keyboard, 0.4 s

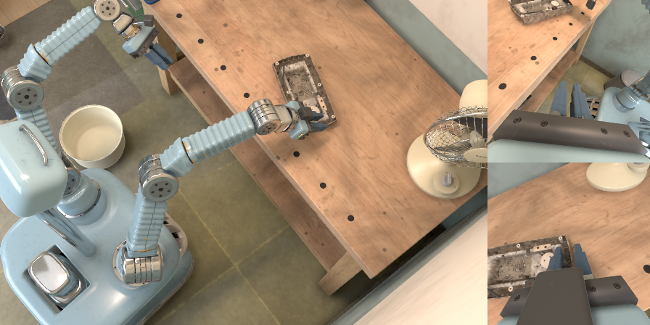R 240 1374 666, 75 62 24, 30 0 -95, 24. L -203 1343 837, 65 66 -37, -47 -2 -88, 13. Camera 2259, 2 93 37, 100 -2 0

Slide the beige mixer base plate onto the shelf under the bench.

R> d4 f19 w1
